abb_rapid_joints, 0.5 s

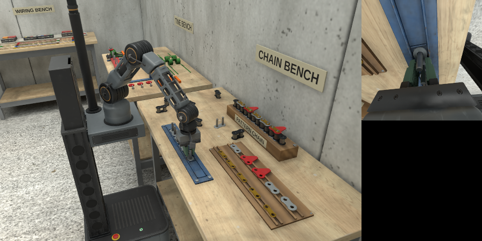R joints 58 38 99 0 43 -148, 316 -403 40, 0 0 -100, -100 0 0, 19. Torso joints 539. Base. Camera -35 -1404 770, 27 84 -47, 95 -32 -4
MoveAbsJ [57.7,37.8,98.9,0.3,43.2,-147.8], vmax, fine, tool0;
g_MoveTo 18.6;
Set_torso [539.3];
Set_base [0.0,0.0,0.0];

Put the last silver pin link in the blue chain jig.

MoveAbsJ [55.3,32.2,98.4,0.2,49.2,-142.4], vmax, fine, tool0;
g_MoveTo 31.6;
